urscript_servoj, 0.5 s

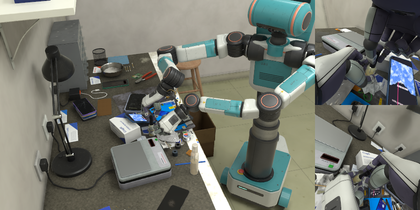R joints 73 66 -59 109 44 -102 92, 552 -403 101, 1 0 -100, 51 -86 0, 7, tips 15 36 122, 23 61 122, 6 56 122, -8 29 64, -17 31 57. L joints 76 -19 -88 62 16 -49 126, 556 -397 44, 9 -76 -64, -99 -12 0, 23, tips 15 -25 122, 24 -63 123, 7 -63 123, -8 -29 65, -17 -31 57. Torso joints 260. Camera 1482 228 909, -70 -45 -55, -51 86 -5
servoj([1.2675, 1.1473, -1.0296, 1.9038, 0.7728, -1.7862, 1.5994]) # right
rq_move(235) # right
set_thumb([0.015, 0.036, 0.122]) # right
set_index([0.023, 0.061, 0.122]) # right
set_middle([0.006, 0.056, 0.122]) # right
set_ring([-0.008, 0.029, 0.064]) # right
set_little([-0.017, 0.031, 0.057]) # right
servoj([1.3230, -0.3368, -1.5424, 1.0765, 0.2819, -0.8632, 2.2068]) # left
rq_move(192) # left
set_thumb([0.015, -0.025, 0.122]) # left
set_index([0.024, -0.063, 0.123]) # left
set_middle([0.007, -0.063, 0.123]) # left
set_ring([-0.008, -0.029, 0.065]) # left
set_little([-0.017, -0.031, 0.057]) # left
set_torso([0.260])

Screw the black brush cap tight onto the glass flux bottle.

servoj([1.2829, 1.0498, -1.0224, 1.8254, 0.7449, -1.9798, 1.7878]) # right
rq_move(229) # right
set_thumb([0.015, 0.035, 0.122]) # right
set_index([0.023, 0.062, 0.122]) # right
set_middle([0.006, 0.057, 0.122]) # right
set_ring([-0.008, 0.029, 0.065]) # right
set_little([-0.017, 0.031, 0.058]) # right
servoj([1.3225, -0.3372, -1.5428, 1.0762, 0.2806, -0.8625, 2.2074]) # left
rq_move(233) # left
set_thumb([0.016, -0.038, 0.119]) # left
set_index([0.022, -0.055, 0.121]) # left
set_middle([0.006, -0.057, 0.121]) # left
set_ring([-0.008, -0.029, 0.064]) # left
set_little([-0.016, -0.031, 0.058]) # left
